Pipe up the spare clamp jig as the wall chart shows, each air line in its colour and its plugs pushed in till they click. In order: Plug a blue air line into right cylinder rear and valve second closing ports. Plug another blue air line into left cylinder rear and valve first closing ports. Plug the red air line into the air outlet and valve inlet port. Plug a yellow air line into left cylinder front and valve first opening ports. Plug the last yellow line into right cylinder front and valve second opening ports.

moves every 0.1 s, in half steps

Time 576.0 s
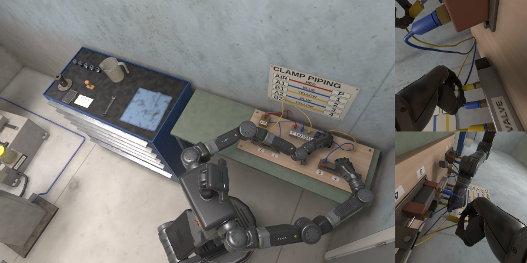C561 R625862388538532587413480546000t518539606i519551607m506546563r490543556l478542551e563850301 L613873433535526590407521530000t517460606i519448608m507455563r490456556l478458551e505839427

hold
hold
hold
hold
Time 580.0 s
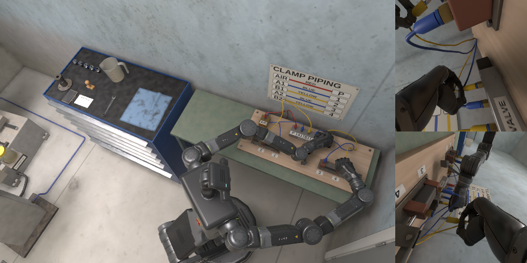C561 R626862388538532587413480546000t517541605i520550606m506546563r490543556l478542551e563851300 L613872433535525590407521531000t518461606i519449608m507455563r490456556l478458551e504838428

Rt502513492i503487492m500500499r500500499 Lt502487491i503512490m500501503r500502502l500501501
Rt502509495i502491495l500500499 Lt500499498i500498497m500503505r500501503l501502505
Rt502508496 Lt500508502i499489500m500500507r500502508l501503506
Lt500509502i498488500m500500505r500502507l501501507
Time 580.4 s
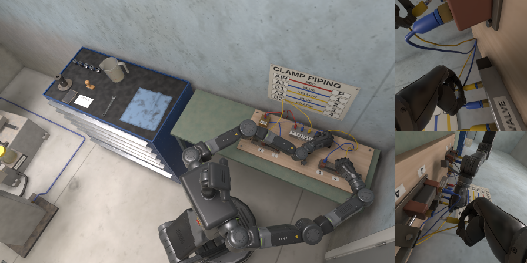C561 R626862388538532587413480546000t517541605i520550607m506546562r490543555l478542550e563850300 L613872433535525590407521531000t518461605i519447607m507457566r490458558l479460554e504838428

Rt502509495l501500501 Lt499509502i498489501m500500503
Rm500500501 Lt500504499i499494500m500500502r500501503l500500502
Lt500500499i500499500m499500504l500500501
Li500502500
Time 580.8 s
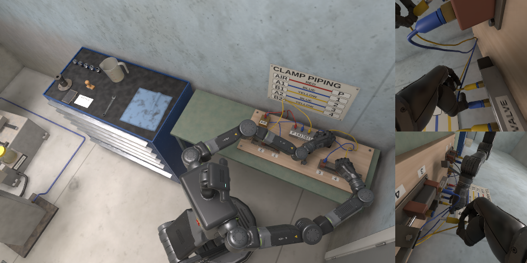C561 R626862388538532587413480546000t517540605i520550607m506546562r490543555l478542551e563850300 L613871433535525590407522531010t517470607i517435608m507456571r490460565l479461559e504838428

L496496496
L491492491m500500501
L488484483
L488476475
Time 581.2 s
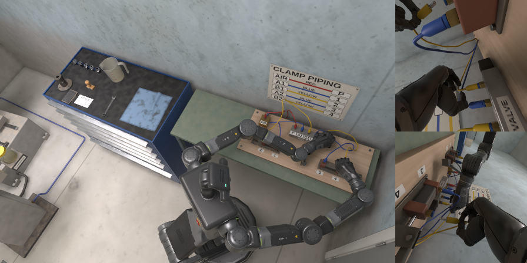C561 R626862388538532587413480546000t517540606i520550607m506546562r490543555l478542551e563850300 L612870431536525590407521531008t518469606i518436608m506457574r490460566l479461560e504837428

L485460469
L481448466500502502500
L473444470499506506500
L465446473497508508500e484454524
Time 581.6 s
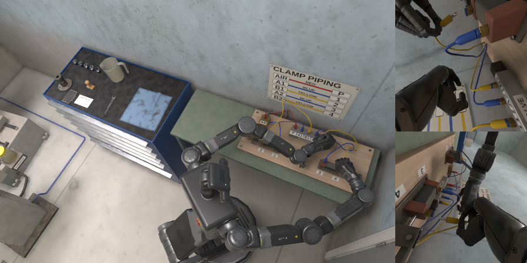C561 R626862388538532587413480546000t517540606i520550607m506546562r490543555l478542551e563850300 L608861424537526589408520533008t518469606i518436608m506457574r490460566l479461560e503831430

L456458478495512513500e477454532
L448472481496518518500e468456541
L442482484494522523500
L440488484492522523500
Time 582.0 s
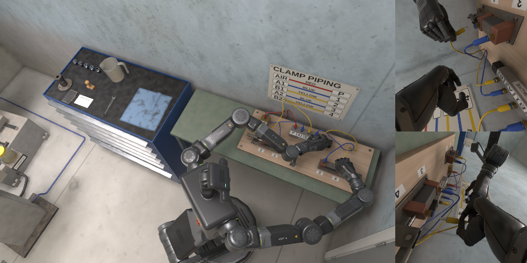C561 R626862388538532587413480546000t517540606i520550607m506546562r490543555l478542551e563850300 L598855419544534583411510544008t518469606i518436608m506457574r490460566l479461560e496822439

L448492485494518521500
L459494490496514517500
L471496493495510513500
L482494496497506506500
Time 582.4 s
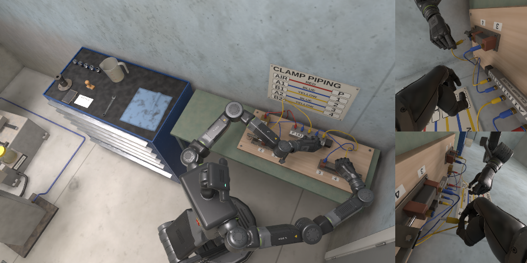C561 R626862388538532587413480546000t517540606i520550607m506546562r490543555l478542551e563850300 L590854416548542577415501553008t518469606i518436608m506457574r490460566l479461560e490818445

L490496497498504504500
hold
L496498500500500500500
hold
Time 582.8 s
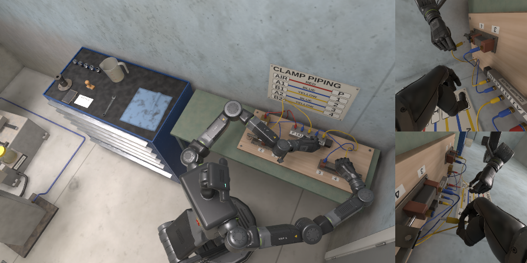C561 R626862388538532587413480546000t517540606i520550607m506546562r490543555l478542551e563850300 L589854415549544575416500555008t518469606i518436608m506457574r490460566l479461560e489817446

hold
R494498499508500501500
R494500497514500503500
R495502494518500502500
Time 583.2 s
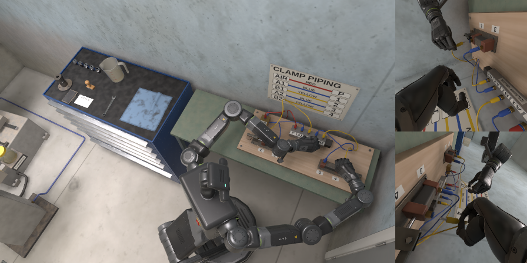C561 R625863388538528588414477544000t517540606i520550607m506546562r490543555l478542551e562852300 L589854416549544575416500555008t518469606i518436608m506457574r490460566l479461560e489817446

R493502495518500502500
R494502497518500502500e493526509
R494502497516500502500
R494506499510500501500
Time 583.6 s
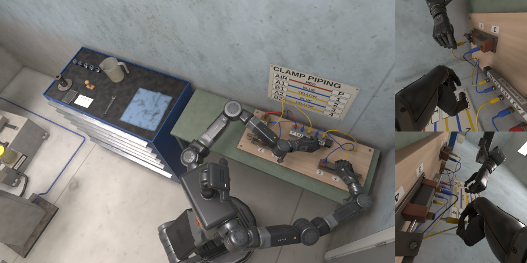C561 R625863387538518591414470541000t517540606i520550607m506546562r490543555l478542551e561858300 L589854416549544575416500555008t518469606i518436608m506457574r490460566l479461560e489817446

R496508498
R496508500
R496506500
R496506500
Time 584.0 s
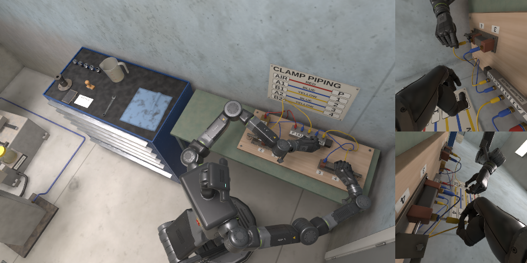C561 R625865387537515591414468540000t517540606i520550607m506546562r490543555l478542551e561859301 L589854416549544575416500555008t518469606i518436608m506457574r490460566l479461560e489817446

R496506500
R496506500
R496506498
R496508498
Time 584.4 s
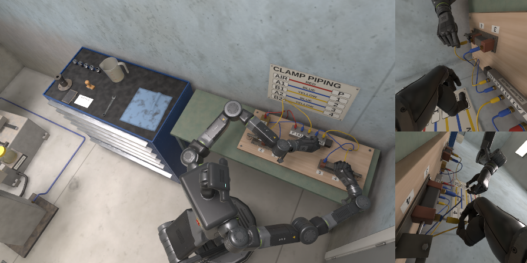C561 R625867387538515591414468540000t517540606i520550607m506546562r490543555l478542551e560859302 L589854416549544575416500555008t518469606i518436608m506457574r490460566l479461560e489817446

R496512500t502512493i502489493
R496516500t503514492i503487492
R496518500t503516490i503486490
R496520500t504518488i504484488
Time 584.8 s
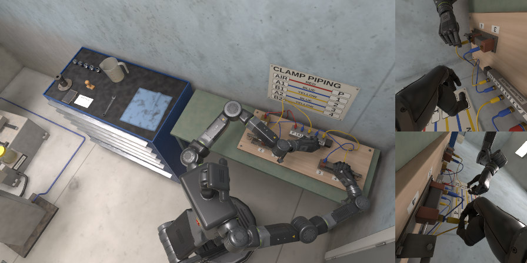C561 R625869387537515592414469540000t517541606i520550607m506546563r490543555l478542551e560859303 L589854416549544575416500555008t518469606i518436608m506457574r490460566l479461560e489817446

R496524500t504519487i504482486
R498526500t505520486i505481485
R498530500
hold
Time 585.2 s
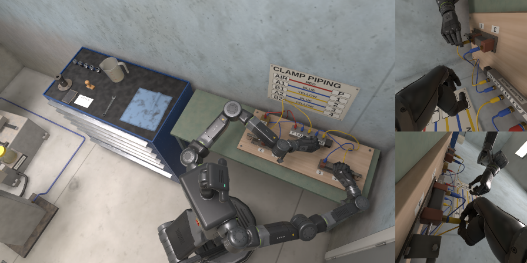C561 R625871387537514592414469540000t515542605i519550607m506546563r490543555l478542551e560858306 L589854416549544575416500555008t518469606i518436608m506457574r490460566l479461560e489817446

hold
R496512498
R496502498
R496492498500500500500
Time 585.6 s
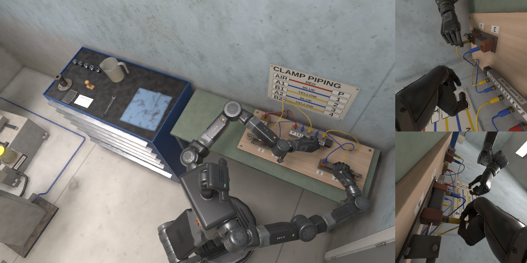C561 R625870387537515591414469540000t514542605i519550607m506546563r490543555l478542551e560859304 L589854416549544575416500555008t518469606i518436608m506457574r490460566l479461560e489818446

R496486498
R496486500
R496488500504500498500t506517489i504482487
R494488501t506519487i505481485 L496496500
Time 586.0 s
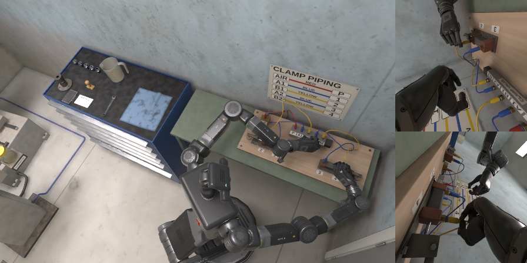C561 R625870387537515592414469540000t515542605i519550607m506546563r490543555l478542551e560860303 L589854416549544575416500555008t518469606i518436608m506457574r490460566l479461560e489817446

hold
R494490499500500500500i505481484
hold
hold
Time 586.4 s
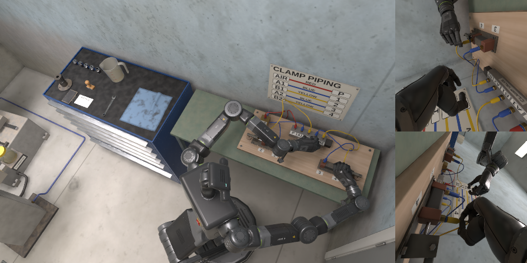C561 R625870387537514592414469540000t515542605i519549607m506546563r490543555l478542551e560860302 L589854416549544575416500555008t518469606i518436608m506457574r490460566l479461560e489817446

R494496499
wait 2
R494494501
hold
Rt505515490i503486488m500499502r500499502l500499501
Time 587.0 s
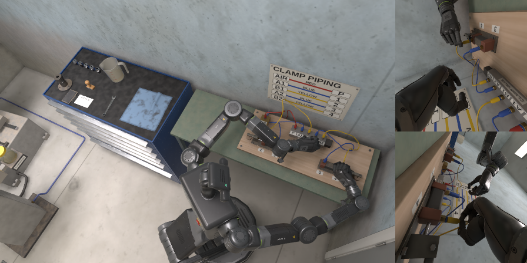C561 R625870387537514592414469540000t515542605i519549607m506546563r490543555l478542551e560860302 L589854416549544575416500555008t518469606i518436608m506457574r490460566l479461560e489817446

Rt504502498i501499496m500499503r500498506l501498503
Rt503492501i499511500m500497508r500496507l500499505
Rt503488503i498514501m500499509r500498507l501498507
Rt503488503i497514501m500499508
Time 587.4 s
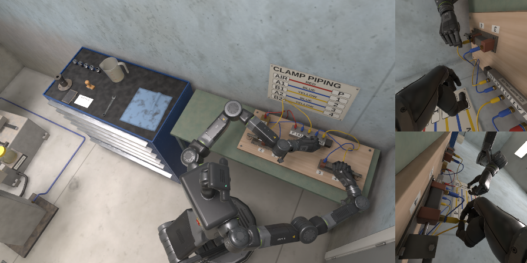C561 R625869387537514592414469540000t517535606i519558607m506543570r490540562l478540556e560860303 L589854416549544575416500555008t518469606i518436608m506457574r490460566l479461560e489817446

Rt501492501i498507501m500501504r500501503l501499504
Rt500498499i499501500r500500502l500500502
Rt500499499i500501500 Lt500503500i500498500
R496496496 L490496503500502500500
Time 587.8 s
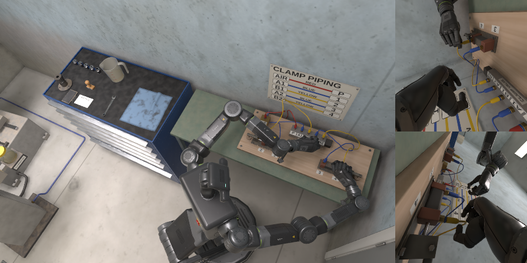C561 R625869387537514592414469540011t518528607i517565608m506543574r490540566l479539560e560860303 L589854416549544575416500555008t518469606i518436608m506457574r490460566l479461560e489817446

R493492491 L480490506498506502500
R490484483 L465484511496514504500
R486474475e497522466 L452478519497520508500
R483460468 L438474526495526511500
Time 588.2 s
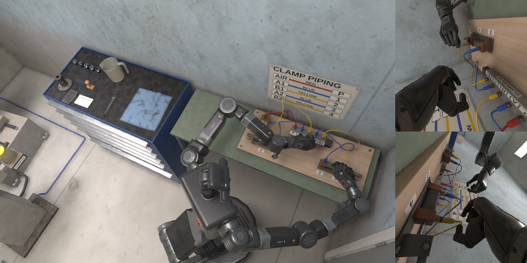C561 R624867384537514592414469540012t518528606i518566608m506544574r490540566l479539560e560863297 L584852417553546571420499561011t517472606i518434608m506456574r490460566l479461560e481815452

R478444460498500500500 L427470529493530513500
R469432455492498501500 L421468532493532515500
R461430450486498501500 L419466532493534515500
R450436443480498500500e498478414 L419470532493534515500
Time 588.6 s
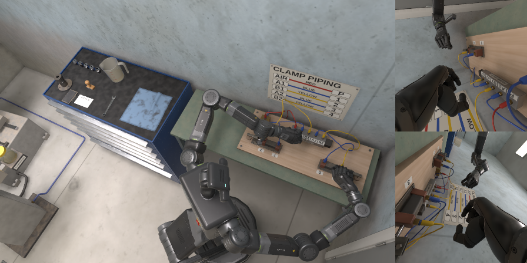C561 R618854374537520591414471542012t518528606i518566608m506544574r490540566l479539560e559864282 L567846423564555554439494579012t517472606i518434608m506456574r490460566l479461560e460810463

R440446438474498503500e495468408 L419476532493534513500
R435454434470496503500e492460414 L421482532493532513500
R431460432468496503500e488456421 L421486532493532515500
R429468431466496503500 L419490532493534515500
